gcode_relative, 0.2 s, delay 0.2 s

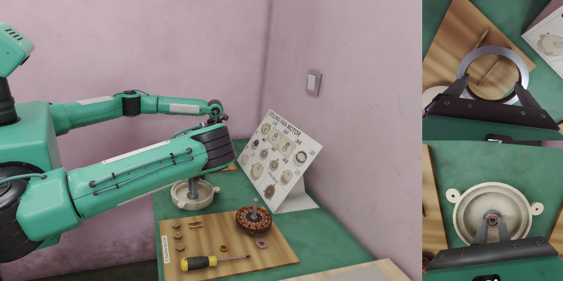R 575 78 35, -1 1 -100, 0 100 1, 22. L 777 283 75, -1 -1 -100, 26 -97 0, 105. Base. Camera 207 -744 651, 43 80 -41, 88 -47 2

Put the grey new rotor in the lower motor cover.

T1 G91 G1 X-0.3 Y-0.8 Z-6.8
T2 G91 G1 X-0.5 Y-0.1 Z0.5 A0.0 B0.0 C0.0 S110.0
